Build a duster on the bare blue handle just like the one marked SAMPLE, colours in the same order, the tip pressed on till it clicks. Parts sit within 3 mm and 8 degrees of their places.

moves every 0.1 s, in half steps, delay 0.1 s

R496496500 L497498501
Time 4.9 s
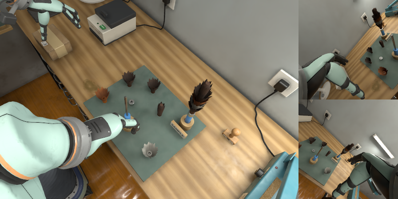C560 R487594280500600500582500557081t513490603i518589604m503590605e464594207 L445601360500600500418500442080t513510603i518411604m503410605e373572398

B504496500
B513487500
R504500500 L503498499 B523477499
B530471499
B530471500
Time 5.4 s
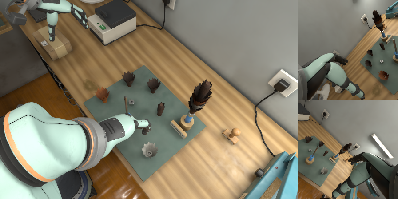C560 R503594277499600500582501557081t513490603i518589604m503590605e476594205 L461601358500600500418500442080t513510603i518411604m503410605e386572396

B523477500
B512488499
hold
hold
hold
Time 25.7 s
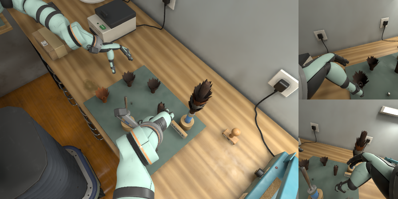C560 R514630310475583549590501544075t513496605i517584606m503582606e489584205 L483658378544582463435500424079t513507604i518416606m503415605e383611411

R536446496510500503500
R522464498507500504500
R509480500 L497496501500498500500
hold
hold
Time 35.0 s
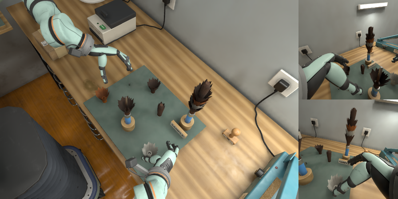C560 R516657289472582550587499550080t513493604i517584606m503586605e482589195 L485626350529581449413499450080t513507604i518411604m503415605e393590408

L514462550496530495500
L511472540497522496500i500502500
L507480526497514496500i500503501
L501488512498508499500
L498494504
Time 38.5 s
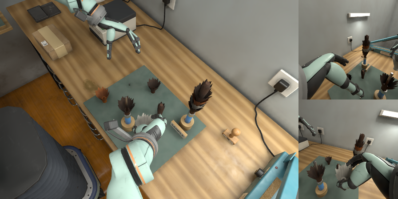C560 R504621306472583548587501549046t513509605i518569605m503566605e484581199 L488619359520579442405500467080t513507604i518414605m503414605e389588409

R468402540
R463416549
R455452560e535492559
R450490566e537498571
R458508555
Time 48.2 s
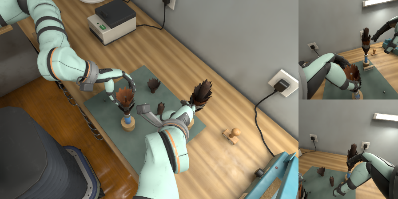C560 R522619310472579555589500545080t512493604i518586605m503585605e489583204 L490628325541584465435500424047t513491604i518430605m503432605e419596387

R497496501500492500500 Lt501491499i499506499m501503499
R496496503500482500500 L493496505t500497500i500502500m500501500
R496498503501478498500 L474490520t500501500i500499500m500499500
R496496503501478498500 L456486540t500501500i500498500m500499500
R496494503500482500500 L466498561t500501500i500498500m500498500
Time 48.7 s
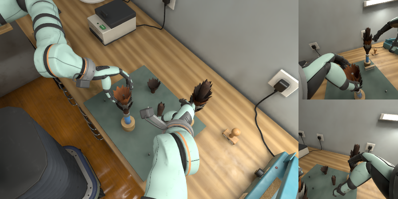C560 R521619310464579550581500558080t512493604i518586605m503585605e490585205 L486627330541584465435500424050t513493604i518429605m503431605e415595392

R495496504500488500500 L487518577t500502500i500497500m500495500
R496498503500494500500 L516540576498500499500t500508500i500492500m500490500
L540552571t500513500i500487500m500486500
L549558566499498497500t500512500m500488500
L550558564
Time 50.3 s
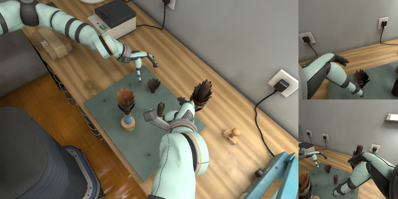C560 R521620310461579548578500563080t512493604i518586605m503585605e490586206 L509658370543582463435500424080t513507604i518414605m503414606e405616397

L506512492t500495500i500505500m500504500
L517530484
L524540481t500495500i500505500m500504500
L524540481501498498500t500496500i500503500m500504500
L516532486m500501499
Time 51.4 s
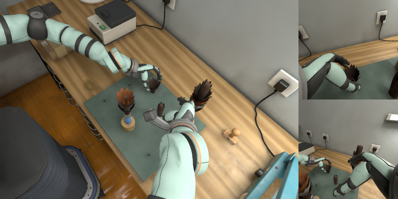C560 R521620310461579548578500563080t512493604i518586605m503585605e490586206 L515670365544582463436500423063t513498605i518423605m503422605e411623389

L497496501498502499500t500491500i500508500m500508500
Lt500487500i500513500m500512500
L496498503t500489500i500512500m500512500
Lt500499500i500501500m500499500
L497496501t500494500i500501500m500497500
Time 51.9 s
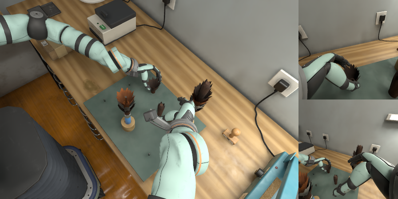C560 R521620310461579548578500563080t512493604i518586605m503585605e490586206 L515670365544582462435500424048t513492605i518431605m503432605e411623389

Lt500489499i499503499m500499499
L498492499i499505499m500502499
L497466501t501489499i500509500m500505500
L496436500t501489499i500510500e504464513
L491414491e504450518
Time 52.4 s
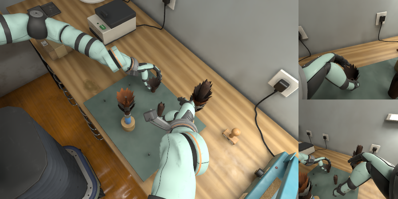C560 R521620310461579548578500563080t512493604i518586605m503585605e490586206 L515663365544581462435500424047t513490604i518430605m503430605e411619391

L485400481
L478398468
L473402461502500501500
L471404456
L470404455e509442500
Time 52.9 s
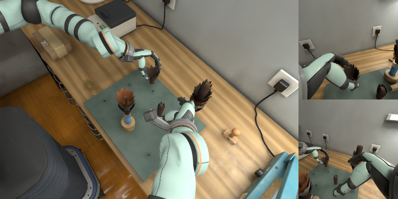C560 R521620310461579548578500563080t512493604i518586605m503585605e490586206 L511640358544582463436501423047t513490605i518430605m503431606e411606394

L470404455
L470404455501502503500
L470406453
L469406452
L465414446
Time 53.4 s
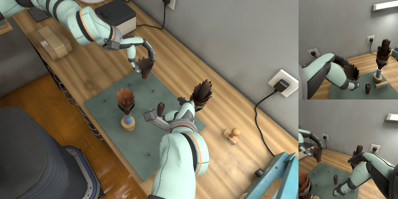C560 R521620310461579548578500563080t512493604i518586605m503585605e490586206 L503614345543582464435501424047t513490605i518430605m503431606e413589392

L458430438
L455464431
L455498431
L464512447501500503500
L476512465
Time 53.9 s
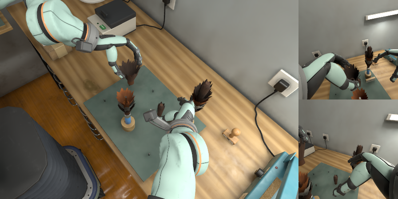C560 R521620310461579548578500563080t512493604i518586605m503585605e490586206 L492604328543583464435501424047t513490605i518430605m503431606e416579387

L487508482
L493500496
hold
hold
hold
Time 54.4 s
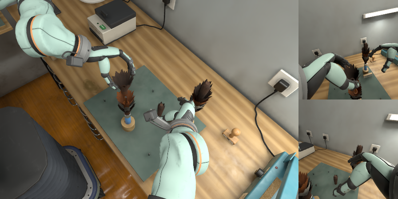C560 R521620310461579548578500563080t512493604i518586605m503585605e490586206 L490606325542583464435500424047t513490605i518430605m503431606e417579386

L500516500
L500534500
L500532500498500499500
L497524501
L496526500
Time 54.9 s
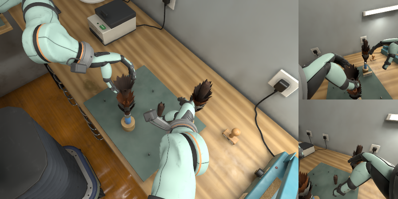C560 R521620310461579548578500563080t512493604i518586605m503585605e490586206 L491613325543583463435500424047t513490605i518430605m503431606e418584386

L496534500
L497536501
L497530501
L497516501
hold
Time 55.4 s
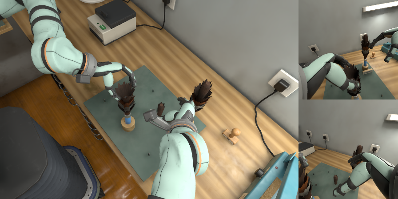C560 R521620310461579548578500563080t512493604i518586605m503585605e490586206 L491622325543583463435500424047t513490605i518430605m503431606e418589387

L496498500
hold
hold
hold
Lt500494500i500504500m500502500
L491494504t500501500i500501500m500501500
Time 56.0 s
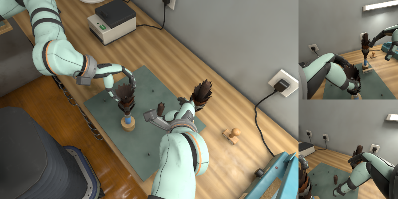C560 R521620310461579548578500563080t512493604i518586605m503585605e490586206 L491622325543583463435500424048t513491605i518430605m503431606e418589387

L470488523i500499500m500499500
L454486544500502500500t500501500i500498500m500498500
L466506566500512500500t500501500i500497500m500497500
L490532580500524500500t500502500i500498500m500496500
L517554579500532500500t500508500i500492500m500492500
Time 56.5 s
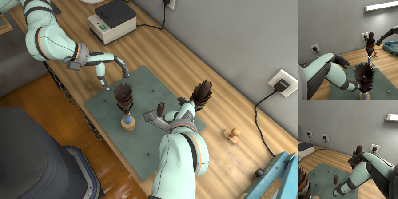C560 R521619310462579548578500563080t512493604i518586605m503585605e490586206 L485624338539583459428500430053t513493605i518427605m503428606e406594400

L541566569500536500500t500511500i500490500m500490500
L559572556498538499500
L569572541499538497500t500504500i500497500e505548491
L576570524499536497500
L583566510499532497500
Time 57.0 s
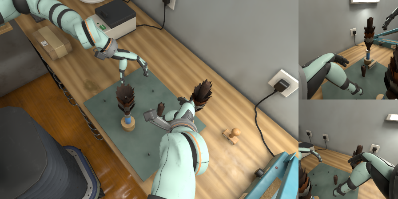C560 R521620310462579548578500563080t512493604i518586605m503585605e490586206 L501644351522583448408499460074t513504605i518417606m503418606e404609400

L583560501499530497500
L578554498499528497500
L560540498499520497500
L537526494501512498500
L516512495501506498500
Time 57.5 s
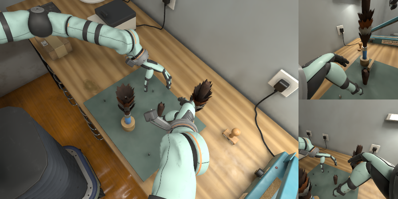C560 R521620310461579548578500563080t512493604i518586605m503585605e490586206 L519658351510582444402499482073t513504605i518418606m503418606e418617383

hold
hold
hold
hold
hold
hold
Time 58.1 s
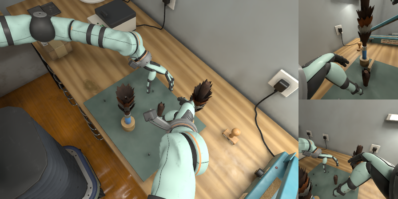C560 R521620310461579548578500563080t512493604i518586605m503585605e490586206 L520659351510582444401500483073t513504605i518418606m503418606e419618382

hold
L494496499
hold
hold
hold
L500508482t500495500i500505500m500505500
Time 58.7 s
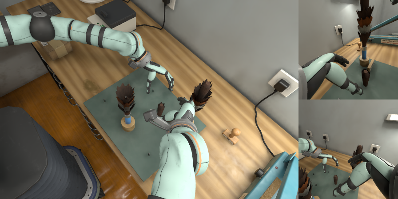C560 R521620310461579548578500563080t512493604i518586605m503585605e490586206 L520658350510582444402500483073t513504605i518418606m503418606e419618382

L503522463t500490500i500510500m500510500
L504530453t500490500i500511500m500511500
L504532453498502499500t500490500i500510500m500512500
L502528462t500491500i500509500m500505500
L499522477t500498500i500504500m500505500
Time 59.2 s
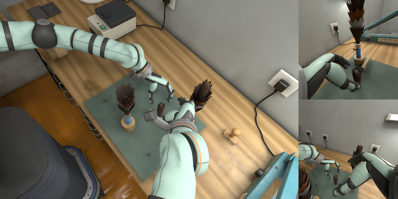C560 R521620310461579548578500563080t512493604i518586605m503585605e490586206 L521666340509582443401500484047t513492605i518431606m503432606e422622374

L497510489t500498500i500503500
L496500498t500497500
hold
Lt500498499i500503499m500502499
L496496500t500498500i500504500m500504500
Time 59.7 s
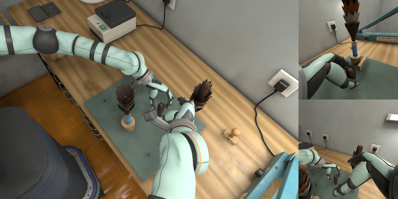C560 R521620310461579548578500563080t512493604i518586605m503585605e490586206 L522669338509582443401500484037t513486605i518437605m503436605e422623373

Lt500493500i500508500m500509500
L495496502502498501500t500488500i500512500m500512500
Lt500488500i500509500m500511500
Lt500495500i500506500m500506500
L496498500t500498499i500503499m500501499
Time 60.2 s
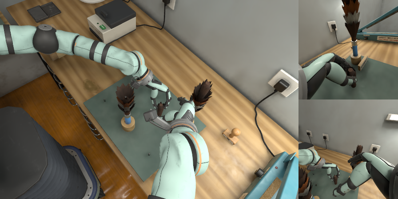C560 R521620310461579548578500563080t512493604i518586605m503585605e490586206 L522669338509582444401500483020t513479606i518446606m503446606e422623373

Lt500493497i500505498m501502498
L496492500t501488496i500506497m501503498
L496466500t501487497i499507498
L496436500m500504498
L490412497500498500500
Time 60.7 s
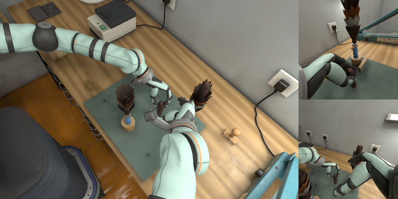C560 R521620310461579548578500563080t512493604i518586605m503585605e490586206 L522660338510582444402500482019t513478604i517446606m504446605e422619376

L482398495500494500500e495440536
L475394491500490500500e491430538
L470394489502486501500
L468396488502486501500
L469394486502486501500
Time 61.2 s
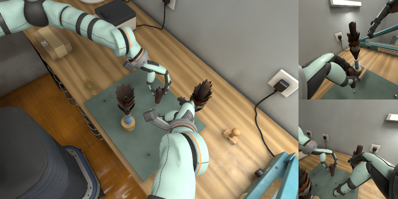C560 R521620310461579548578500563080t512493604i518586605m503585605e490586206 L515632336516583447404500471018t513478605i517446606m503446605e419601386

L469396486502484501500
L468396488502484501500
L468394488502486501500
L468396488503486504500
L459402483503486504500
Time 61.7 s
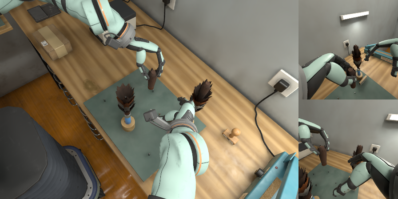C560 R521620310461579548578500563080t512493604i518586605m503585605e490586206 L507604333523584452410500457018t513477605i517446606m503446605e416581388

L447416477502486501500
L433454472502490501500
L425492470502494501500
L438510477
L458514485
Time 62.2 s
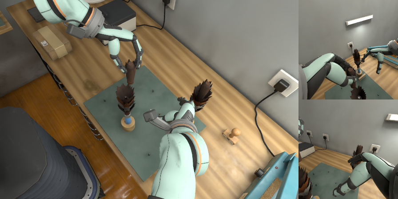C560 R521619310461579548578500563080t512493604i518586605m503585605e490586206 L492597326527585454413501450018t513477605i517446606m503446605e410569390

L479508493
L493502496
hold
hold
hold
